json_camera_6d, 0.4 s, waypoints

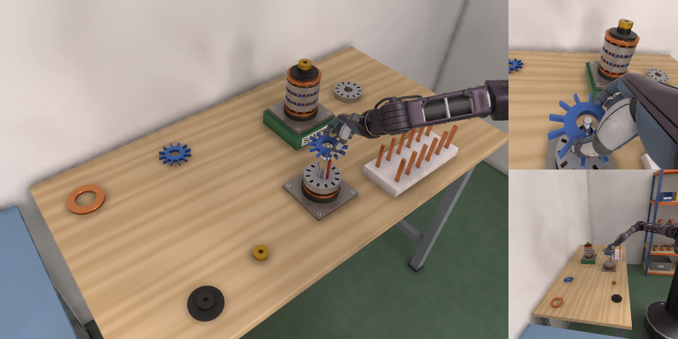R 186 -66 1045, -52 65 56, -12 -70 71, 36, tips 13 6 105, 13 71 105, 5 38 52, -9 35 47, -18 35 43. Base. Camera 891, 0 -69 -72
{"arm": {"position": [0.186, -0.066, 1.045], "rotation": [-0.849, -0.297, -0.438, -0.119, -0.699, 0.705], "gripper": 0.036, "thumb": [0.013, 0.006, 0.105], "index": [0.013, 0.071, 0.105], "middle": [0.005, 0.038, 0.052], "ring": [-0.009, 0.035, 0.047], "little": [-0.018, 0.035, 0.043]}, "base": [0.000, 0.000, 0.000]}

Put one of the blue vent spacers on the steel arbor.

{"arm": {"position": [0.186, -0.055, 1.056], "rotation": [-0.848, -0.297, -0.438, -0.119, -0.700, 0.704], "gripper": 0.021, "thumb": [0.015, 0.038, 0.099], "index": [0.016, 0.040, 0.098], "middle": [0.005, 0.037, 0.053], "ring": [-0.008, 0.035, 0.048], "little": [-0.018, 0.034, 0.044]}, "base": [0.000, 0.000, 0.000]}
